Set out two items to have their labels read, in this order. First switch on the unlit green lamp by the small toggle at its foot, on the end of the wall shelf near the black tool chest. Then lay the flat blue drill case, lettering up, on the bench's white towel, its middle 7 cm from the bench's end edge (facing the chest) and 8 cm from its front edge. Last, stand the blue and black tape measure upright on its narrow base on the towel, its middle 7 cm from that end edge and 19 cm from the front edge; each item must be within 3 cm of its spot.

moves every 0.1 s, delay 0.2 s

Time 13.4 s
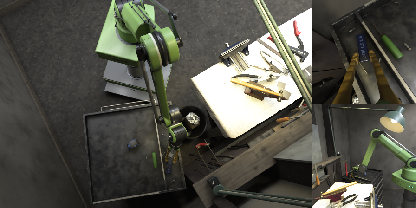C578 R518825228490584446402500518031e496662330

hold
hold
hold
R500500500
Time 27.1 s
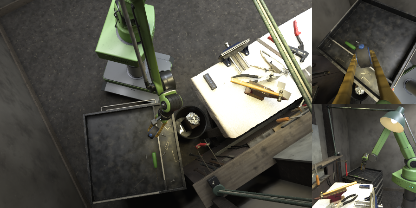C578 R498785270470584454416500554031e482625375

R547488524500480499500
R548488524500480499500
R547487524500481499500
R548487524500481499500
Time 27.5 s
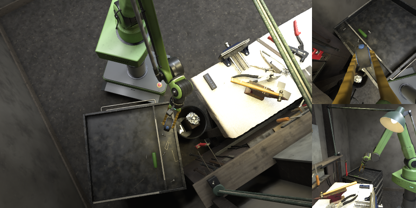C578 R521779281486584447403500525031e482622386

R548488524500481500500
R548488524500480499500
R548487524501480499500
R547487524501480499500
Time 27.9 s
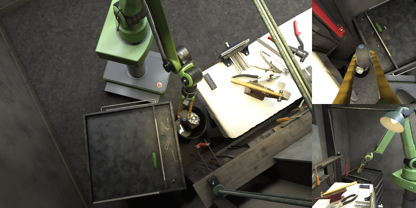C578 R539775290499583445400499502031e482619395

R548488524500481499500
R548488524500481499500
R548489525500481499500
R548492525500483499500
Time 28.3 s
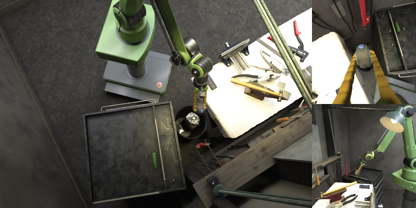C578 R559770299514584447403500474031e481618401

R548498525500487499500
R544508522501491499500
R537518518501495499500
R523523511
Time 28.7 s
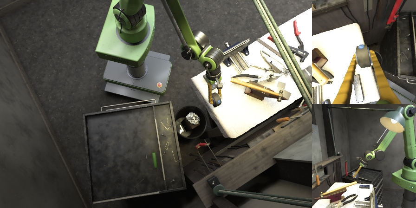C578 R582769311526584451412500453031e486619401

R510522506
R501513502
hold
hold
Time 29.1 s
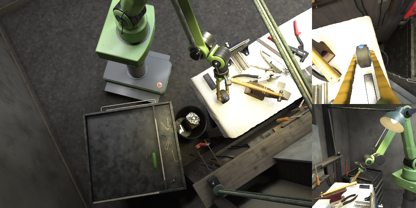C578 R588778314527584452412501452031e496623396

hold
R500504500
R500509500
R500511500499499501500
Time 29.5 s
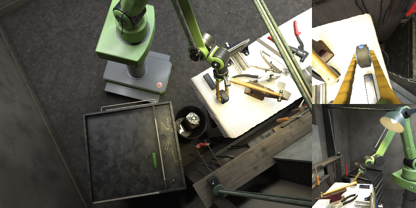C578 R588779314527584452412501452031e497623396

R499508501
R499505501
R499504500501500500528
R499502500
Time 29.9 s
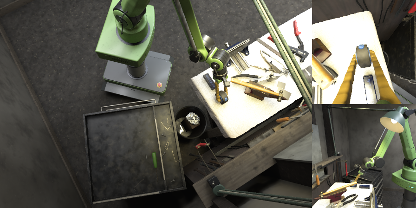C578 R589783314527583452413499451031e501625393

hold
hold
hold
hold
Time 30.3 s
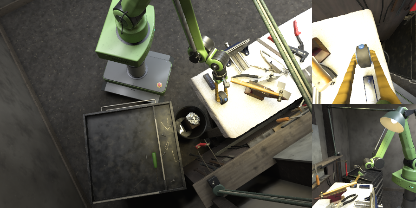C578 R589784314527584452413500451047e502625392

hold
hold
hold
hold
R496491505
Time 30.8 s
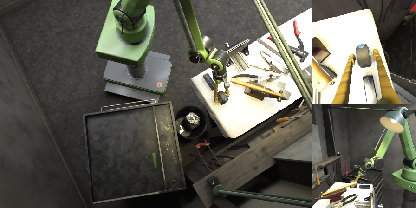C578 R589784314526584453413500451059e501625392

R493481510
R488470516
R484463517
R475460515
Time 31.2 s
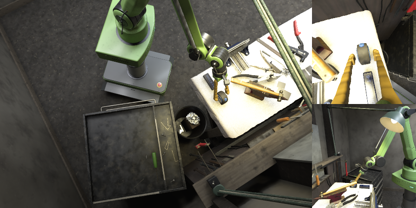C578 R586776319526584453413500451059e494622398

R466461510499500499537
R460466502
R459472497
R466480495
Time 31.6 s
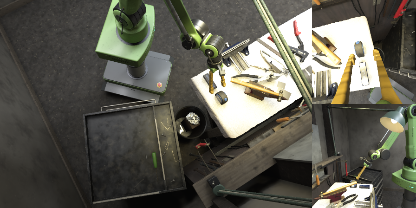C578 R571761322527584452413500451061e472616413

R476486496
R488492497
hold
hold
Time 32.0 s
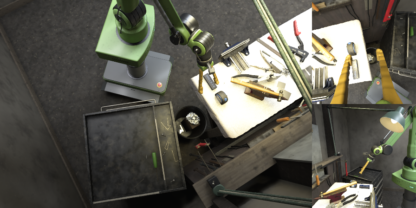C578 R563756321527584452413500451093e461615420

hold
hold
hold
hold
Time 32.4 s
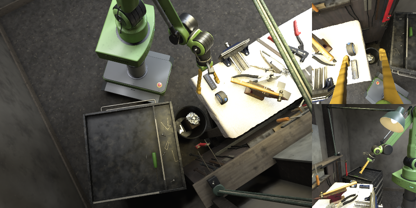C578 R563756321527584452413500451096e461615420

R498499500
hold
hold
hold
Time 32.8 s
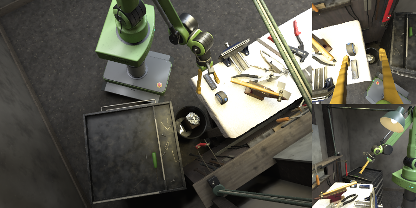C578 R563756321527584452413500451096e461615420

hold
hold
hold
hold
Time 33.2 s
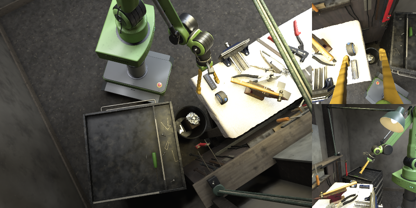C578 R563756321527584452413500451096e461615420

done
